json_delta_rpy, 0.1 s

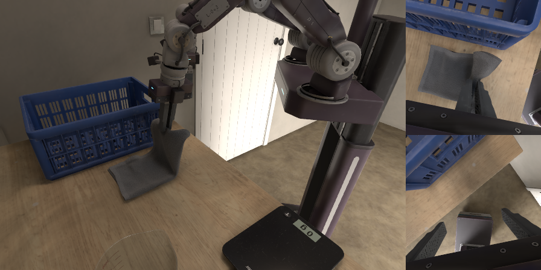R 510 49 1032, 0 0 -100, 32 -95 0, 110. L 518 324 1019, 19 -2 -98, -68 -72 -12, 9. Camera 316 932 1378, 12 -84 -52, -99 -16 2

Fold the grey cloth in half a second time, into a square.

{"left": {"position": {"x": 11.4, "y": 11.6, "z": -10.2}, "rotation": {"roll": 0.4, "pitch": -1.5, "yaw": 0.0}, "grip": 0.05}}
